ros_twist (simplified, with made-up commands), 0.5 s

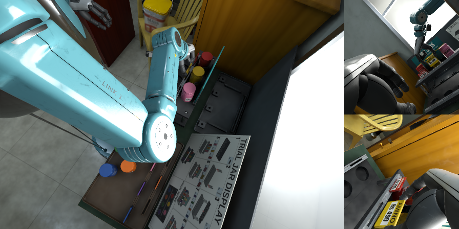R 418 -221 1057, 15 -31 -94, 90 43 0, 32, tips 15 15 124, 15 79 125, 6 44 66. L 246 141 1079, 42 -51 -75, -48 57 -67, 22, tips 15 -28 125, 21 -65 125, 4 -65 126. Base. Camera 85 -481 1578, 27 24 -93, 79 -61 7

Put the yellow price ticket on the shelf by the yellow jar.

right_twist: {linear: {x: 0.003, y: 0.001, z: -0.018}, angular: {x: 0.00, y: 0.01, z: 0.00}}
right_gripper: {position: 0.017}
right_thumb: {thumb_x: 0.000, thumb_y: 0.000, thumb_z: 0.000}
right_index: {index_x: 0.000, index_y: 0.000, index_z: 0.000}
right_middle: {middle_x: 0.000, middle_y: 0.000, middle_z: 0.000}
left_twist: {linear: {x: 0.000, y: 0.000, z: 0.000}, angular: {x: 0.00, y: 0.00, z: 0.00}}
left_gripper: {position: 0.022}
left_thumb: {thumb_x: 0.000, thumb_y: 0.000, thumb_z: 0.000}
left_index: {index_x: 0.000, index_y: 0.000, index_z: 0.000}
left_middle: {middle_x: 0.000, middle_y: 0.000, middle_z: 0.000}
cmd_vel: {linear: {x: 0.000, y: 0.000}, angular: {z: 0.000}}
